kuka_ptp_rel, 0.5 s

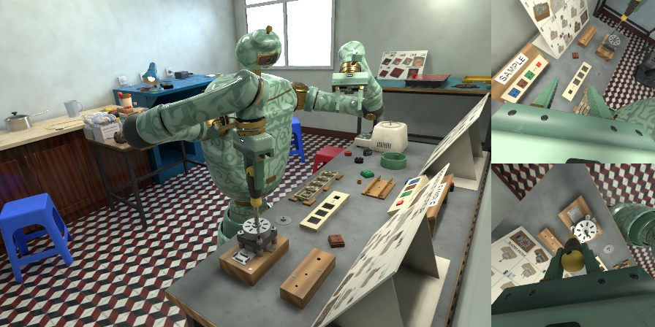R joints 131 66 -97 103 -125 134 93, 469 -370 257, 0 -1 -100, -96 27 -1, 32. L joints 86 31 -28 127 137 -131 -108, 436 93 326, 33 -58 -75, -87 -49 0, 56. Torso joints 232. Base. Camera 954 -807 581, -70 60 -39, 67 73 -8

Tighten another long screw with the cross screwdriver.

R: PTP_REL {A1 -7.29, A2 0.31, A3 9.38, A4 0.70, A5 -6.01, A6 5.30, A7 55.73}
R: GRIP(22.4)
